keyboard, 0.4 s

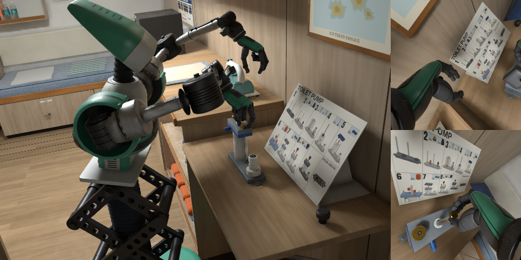R 121 562 1220, 1 100 0, 81 -1 -59, 16, tips 15 31 124, 25 61 125, 7 62 125, -10 43 56, -22 42 51. L 192 426 1425, 0 100 0, -93 0 36, 34, tips 15 -22 124, 24 -72 126, 6 -72 126, -10 -40 66, -21 -39 59. Base. Camera 1550, -4 42 91, 100 10 0

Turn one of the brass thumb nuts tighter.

R> d1 r3 s2 thumb -8 -34 14 index 4 16 6 middle 1 15 6
